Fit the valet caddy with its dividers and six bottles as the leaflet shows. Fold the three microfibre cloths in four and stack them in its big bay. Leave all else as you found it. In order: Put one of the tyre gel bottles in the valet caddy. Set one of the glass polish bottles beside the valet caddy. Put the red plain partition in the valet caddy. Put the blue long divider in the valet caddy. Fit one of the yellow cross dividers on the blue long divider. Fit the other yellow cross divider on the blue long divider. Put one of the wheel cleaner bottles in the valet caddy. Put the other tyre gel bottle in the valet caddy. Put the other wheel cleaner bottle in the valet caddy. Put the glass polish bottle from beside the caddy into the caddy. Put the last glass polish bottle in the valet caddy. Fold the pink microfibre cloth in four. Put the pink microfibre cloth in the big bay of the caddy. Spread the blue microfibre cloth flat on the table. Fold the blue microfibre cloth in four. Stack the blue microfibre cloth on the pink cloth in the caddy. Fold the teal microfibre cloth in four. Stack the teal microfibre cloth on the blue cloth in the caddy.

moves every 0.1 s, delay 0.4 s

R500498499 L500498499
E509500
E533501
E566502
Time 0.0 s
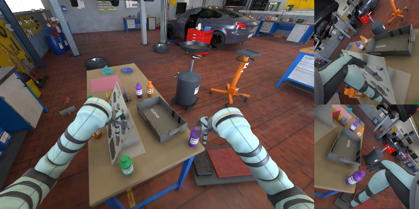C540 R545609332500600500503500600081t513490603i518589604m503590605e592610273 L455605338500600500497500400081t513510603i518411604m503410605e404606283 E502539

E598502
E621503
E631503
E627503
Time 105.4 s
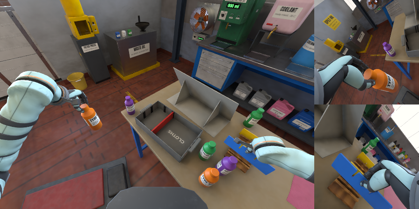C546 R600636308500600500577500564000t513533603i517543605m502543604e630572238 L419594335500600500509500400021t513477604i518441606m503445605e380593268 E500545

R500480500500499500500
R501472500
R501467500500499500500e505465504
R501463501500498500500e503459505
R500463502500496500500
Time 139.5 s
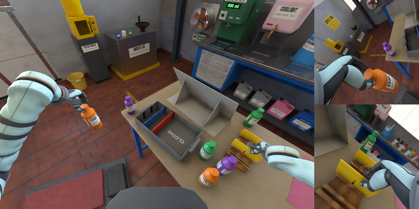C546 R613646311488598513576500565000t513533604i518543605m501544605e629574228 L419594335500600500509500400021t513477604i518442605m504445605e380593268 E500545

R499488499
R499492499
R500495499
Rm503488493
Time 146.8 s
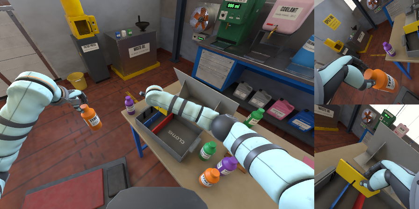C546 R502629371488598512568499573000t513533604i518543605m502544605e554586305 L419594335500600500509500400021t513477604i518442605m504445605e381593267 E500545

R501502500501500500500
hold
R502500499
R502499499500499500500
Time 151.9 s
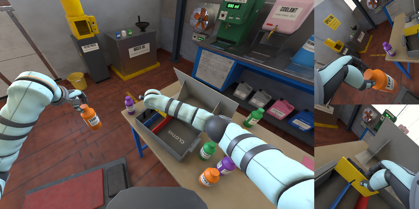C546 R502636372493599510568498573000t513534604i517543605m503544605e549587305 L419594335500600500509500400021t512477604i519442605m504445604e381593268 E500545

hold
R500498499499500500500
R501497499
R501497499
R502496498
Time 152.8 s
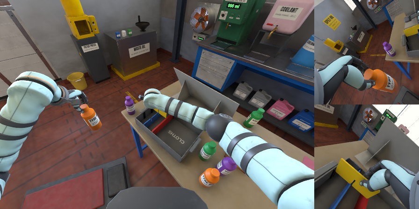C546 R502636372493599509568498573000t514534604i517544605m503543605e550586305 L419594335500600500509500400021t512477605i519442605m504445604e381593267 E500545

Lt501479493i501517494
R501497499
R501497498 Lt500480493m500502499
Lt500479493
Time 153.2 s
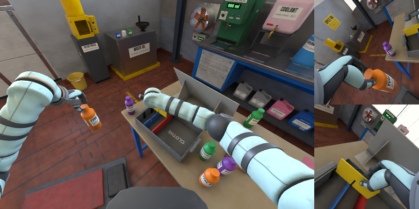C546 R502634372493599509568498573000t514534604i517544605m503543605e550586306 L419594335500600500509500400021t515478605i516442605m504446604e381593267 E500545

hold
Lt501478492i499518494m501504499
hold
Lt502477492i499519494
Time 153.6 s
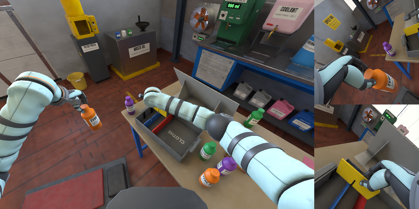C546 R502634372493599509568498573000t514534604i517544605m503543604e550586306 L419594335500600500509500400021t515478605i517442605m504446604e381593267 E500545

hold
hold
R501498499500499500500
Rt504533480 Lt502479493i500518494
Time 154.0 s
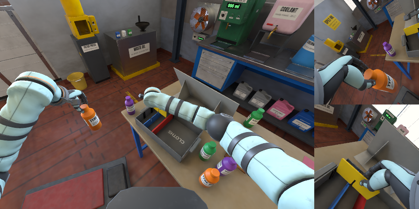C546 R502634372493599509568498573000t514534604i517544605m503543604e550586306 L419594335500600500509500400021t514477605i517442605m504445605e381593267 E500545

R501497499501498499500
R501497498501497499500
hold
R501497499501498500500
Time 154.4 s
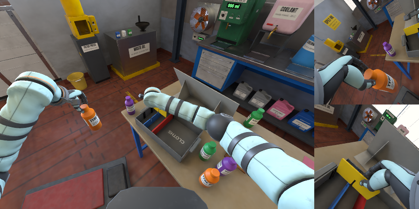C546 R502634372493599509567498574000t514534604i517544605m503543604e550585306 L419594335500600500509500400021t514477605i517442605m504445605e381593267 E500545

R501497499501498500500
R501497499500498500500
R500498500
hold
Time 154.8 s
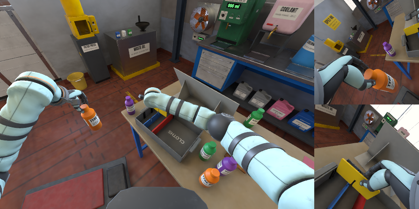C546 R502633372494599510565497576000t514534604i517544605m503543604e551586306 L419594335500600500509500400021t514477605i518442606m504445605e381593267 E500545

hold
R501498499
R501498499
hold
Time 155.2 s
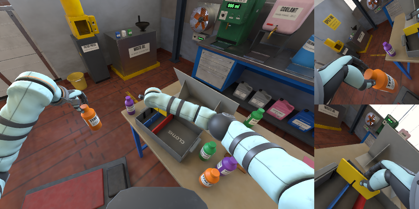C546 R502633372494599510563496578000t514534604i517544605m503543604e552585306 L419594335500600500509500400021t514477605i518442606m504445605e381593267 E500545

hold
hold
hold
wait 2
R501499499
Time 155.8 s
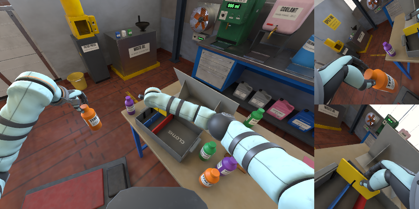C546 R502633372494599510563496577000t514534604i517544605m503543604e551585306 L419594335500600500509500400021t514477605i518442606m504445605e381593267 E500545

R501500499
R501500498
R501500498
hold
R501499499
R502499499
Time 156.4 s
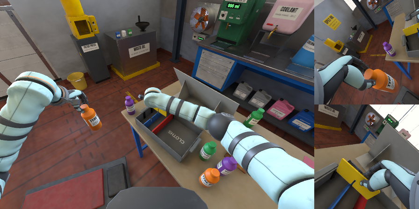C546 R502633372494599510563496577000t514534604i517544605m503543604e551585306 L419594335500600500509500400021t514477605i518442606m504445605e381593267 E500545

R502499499
Rt503533480
hold
hold
hold
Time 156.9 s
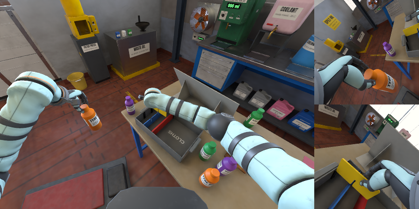C546 R502634372494599510563496577000t514534604i517544605m503543604e551585306 L419594335500600500509500400021t514477605i518442606m504445605e381593267 E500545

R500498499
R500499499501500500500
R501499499501500501500 Lt501480493m500503498
R501500498501500502500
R502500498502500502500
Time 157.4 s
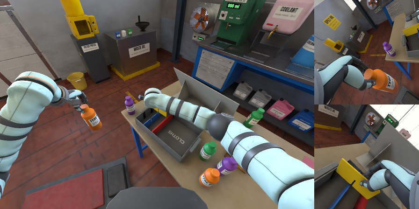C546 R502634372494599510563496577000t513534604i517544605m503543604e551585306 L419594335500600500509500400021t514477605i518442606m504445605e381593267 E500545

R503500498502500502500 Lt503478493i498519494m500504499
R503500498502500502500 Lt503476491i498520493m500505499
R502500498 Lt504475491
R501500498 Lt503476491
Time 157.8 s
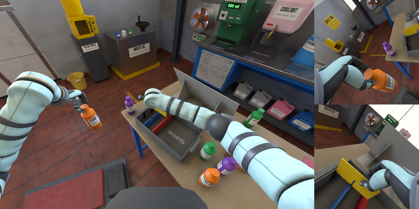C546 R502634373492599511563496577000t513534604i517544605m503543604e551586306 L419594335500600500509500400021t513477604i518442605m504445604e381593267 E500545

R500501498 Li500519493
Lt502477492
R501500499
R502500499
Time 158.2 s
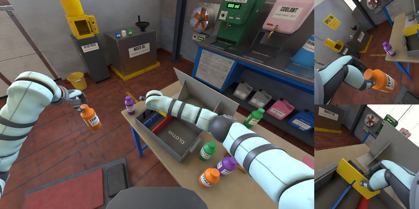C546 R502635372490599514563496577000t513534604i517544605m503543604e553587305 L419594335500600500509500400021t513477604i517442605m504445605e381593267 E500545

R502500499 Lt502478493i500518494
R502501498
hold
R501500499 Lm501503498
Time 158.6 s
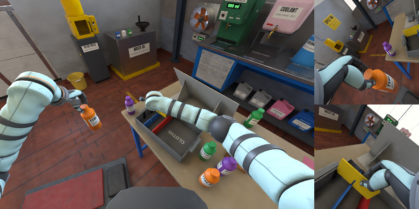C546 R502636372490599514563496577000t513534604i517544605m503543604e553587305 L419594335500600500509500400021t513477605i517442605m504445605e381593267 E500545

Lt502479493i499517494m501503499
Lt502480493
Lt502479493
Lt502478492i499518494
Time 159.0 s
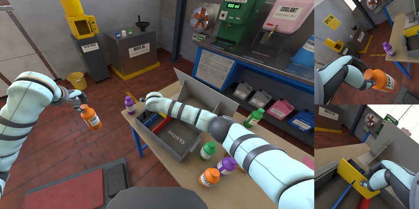C546 R502637372490599514563496577000t513534604i517544605m503543604e553588305 L419594335500600500509500400021t513478605i518442605m504446605e381593267 E500545

hold
hold
hold
R501499498 Lt502476492i500519494m500504499
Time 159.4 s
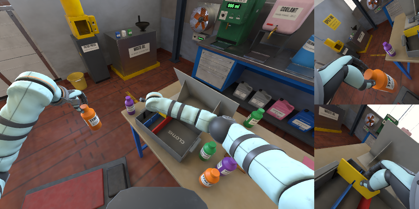C546 R502638372490599514563496577000t513534604i517544605m503543604e553588305 L419594335500600500509500400021t513478605i517442605m504445605e381593267 E500545

R501500498
R501501499 Lt502476491
R501502499 Lt502478492
R501502498 Lt503480493i498518494
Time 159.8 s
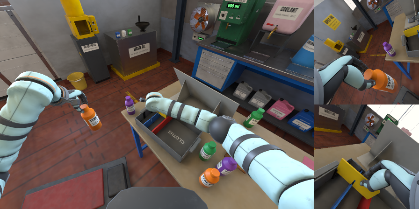C546 R502638372490599514563496577000t513534604i517544605m503543604e553588305 L419594335500600500509500400021t513477605i517442605m504445605e381593267 E500545

R501502498 Lt503481494
R501502499 Li498517494
R501503499 Lt503482494m501503498
R501503499 Lt502481494i499516495
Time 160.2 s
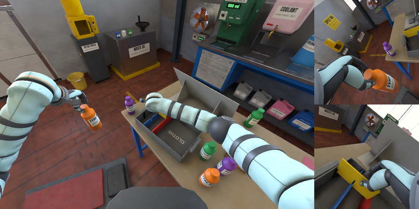C546 R502639372490599514563496577000t513534604i517544605m503543604e553588305 L419594335500600500509500400021t512477604i519442606m504445605e381593267 E500545

R501502499 Lt502480494
R501502498 Lt502476492i500518494m500504499
R501503498 Lt502474490i500520493m500505499
R501503499
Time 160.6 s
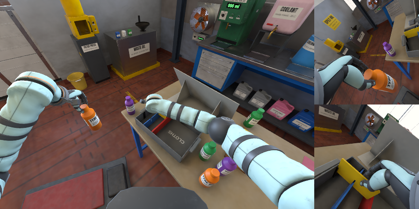C546 R502641372490599514563496577000t513534604i517544605m503543604e552589304 L419594335500600500509500400021t513478605i517442605m504445605e381593267 E500545

R501502499
R501502499 Lt503476491
R501502499
R501502499 Lt503478492i500519494
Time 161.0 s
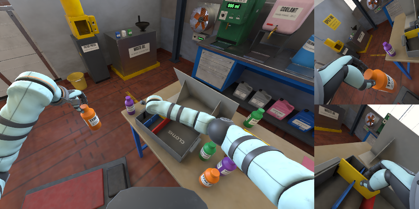C546 R502643372490599514563496577000t513534604i517544605m503543604e552589304 L419594335500600500509500400021t513477605i517442605m504445605e381593267 E500545

R501503499 Li500518494m500504498
R501503499 Lt502479493m500504499
R501503499 Lt502480493
R501503499 Li499517494m501503499
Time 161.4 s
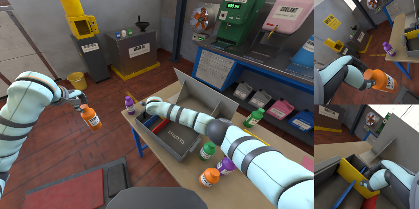C546 R502645372490599514563496577000t513534604i517544605m503543604e551590303 L419594335500600500509500400021t513477605i517442605m504445605e381593267 E500545

R500503499 Lt502481494
R500502499 Li499517495
R501502499 Lt503479493
R501503499
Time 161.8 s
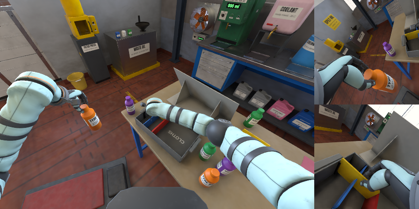C546 R502647372490599514563496577000t513534604i517544605m503543605e550590303 L419594335500600500509500400021t513477605i518442605m504445605e381593267 E500545

R500503499
R500503498
R501502498
R501501499
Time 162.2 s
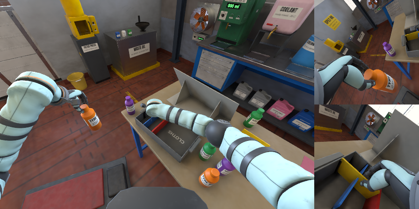C546 R502648372490599514563496577000t513534604i517544605m503543605e550591303 L419594335500600500509500400021t513478605i518442606m504445605e381593268 E500545

R501501499
hold
hold
hold
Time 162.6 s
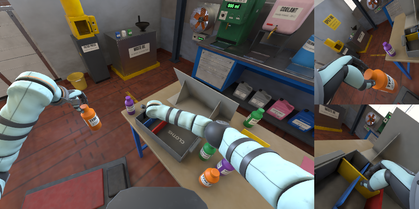C546 R502650372490599514563496577000t513534604i517544605m503543605e549591302 L419594335500600500509500400021t513477605i518442606m504445605e381593267 E500545

R501498499
hold
R501499499
hold
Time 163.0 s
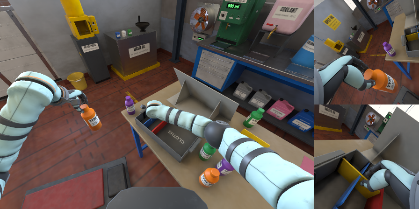C546 R502650372490599514563495577000t513534604i517544605m503543604e549591303 L419594335500600500509500400021t513477605i518442606m504445605e381593268 E500545

R501498499
hold
hold
hold
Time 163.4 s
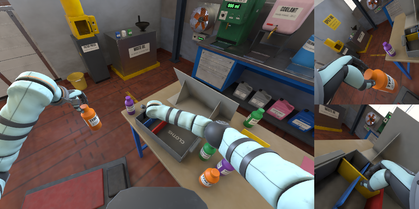C546 R502650372490599514563496577000t513534604i517544605m503543605e549591302 L419594335500600500509500400021t513477605i518442606m504445605e381593267 E500545

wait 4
Rt502527486i499480489m501490494
Rt500511496i500492497m501496498
Rt500499500i500501500m500501500 Lt504479493i498517494
Ri500501500
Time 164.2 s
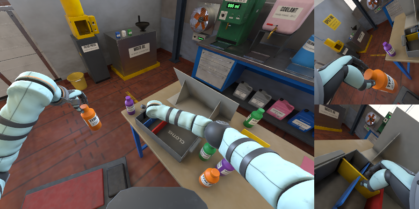C546 R502650372490599514563496577000t513533604i517544605m503543605e549591302 L419594335500600500509500400021t513477605i518442606m504445605e381593267 E500545

Rt500499500i499502500m499502500
Rt500499500i500502500m500502500
Rt500496500i500505500m500506500 Lt502477492i500518494m500504499
Rt500490500i500509500m500509500 Lt502476492
Rt500493500m500508500 Li500519494
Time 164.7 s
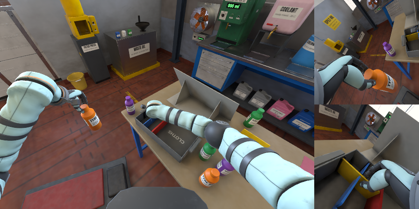C546 R502650372490599514563496577002t513531604i517546605m503545605e549591302 L419594335500600500509500400021t514478605i517442605m504445605e381593267 E500545

Ri500505500 Lt501476492
Lt501478493i500518494
hold
Lt500480494i500517495m500503499
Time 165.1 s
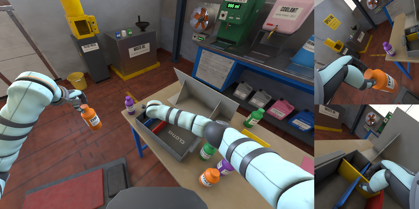C546 R502650372490599514563496577014t512525604i517552605m503552605e549591302 L419594335500600500509500400021t515478605i516442605m504446605e381593267 E500545

Lt500481494
Li500516495m500502499
Lt501482494
Li500515495
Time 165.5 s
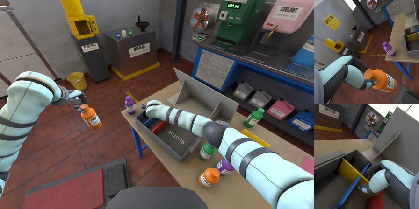C546 R502650372490599514563496577020t512523604i517555605m503555605e549591302 L419594335500600500509500400021t514478605i516442605m504445605e381593267 E500545

Lt501482494
Lt501480493i500516495m501503499
R501497499t500499500i501501500m501501500 Lt501477492i500518494m501504499
R501490499 Lt501476491i500519493
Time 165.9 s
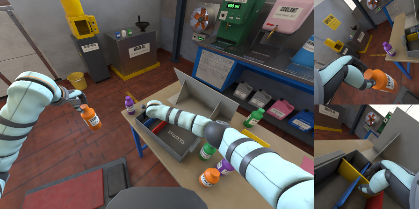C546 R502650372490599514563496577020t512523604i517555605m503555605e549591302 L419594335500600500509500400021t513478605i516442606m503445605e381593267 E500545

R501481498t500498500i500502500m500502500
R502471497i500501500 Lm500505498
R504463496i500501500
R511462490500499501500e522495504
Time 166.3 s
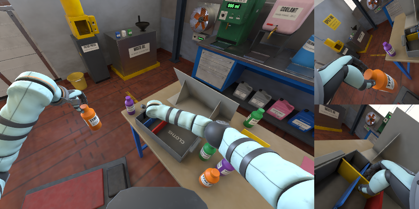C546 R502649372490599514563496577020t512523604i518556605m503556605e549591302 L419594335500600500509500400021t513477605i516442605m504445605e381593267 E500545

R519465483499497501500
R525471478499497501500
R528475475499497501500
R530477473499496500500
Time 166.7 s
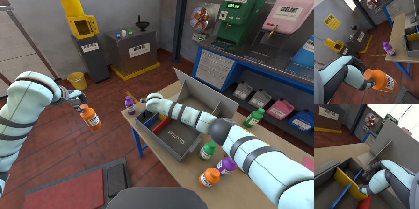C546 R503636371490599514563496578023t512521604i518557605m503557605e554590304 L419594335500600500509500400021t512477604i516442605m503445605e381593267 E500545

R530478473498496501500e535501490
R530479473498496501500e535498489
R531482473498496500500
R533486472498496500500
